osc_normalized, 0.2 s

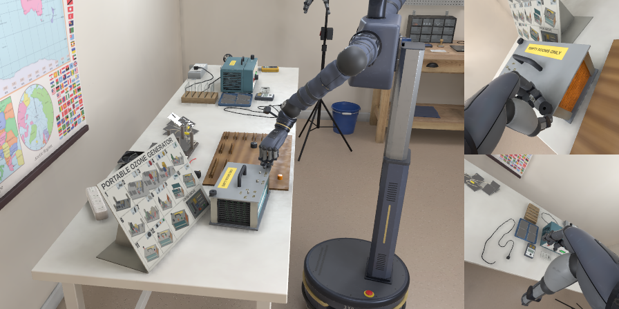R 362 -410 545, 0 0 -100, 100 0 0, 96, tips 15 -12 123, 21 106 124, 4 106 125, -13 107 122, -28 104 102. L 344 549 130, 0 0 -100, -43 -90 0, 11, tips 15 -28 124, 16 -64 125, 6 -44 73, -10 -40 64, -21 -39 58. Base. Camera -57 2094 909, 30 -86 -42, -94 -33 0

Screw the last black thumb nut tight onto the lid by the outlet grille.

[0.000, 0.000, 0.000, 0.000, 0.000, 0.000, -1.00, 0.000, 0.000, 0.000, 0.000, 0.000, 0.000, 0.000, 0.000, 0.000, 0.000, 0.000, 0.000, 0.000, 0.000, 0.000, 0.002, 0.003, -0.001, 0.000, 0.001, -0.041, 1.00, 0.000, -0.012, -0.004, 0.001, 0.011, -0.001, 0.000, -0.001, -0.010, 0.000, 0.000, -0.008, 0.002, -0.006, -0.010, 0.000, 0.000, 0.000]
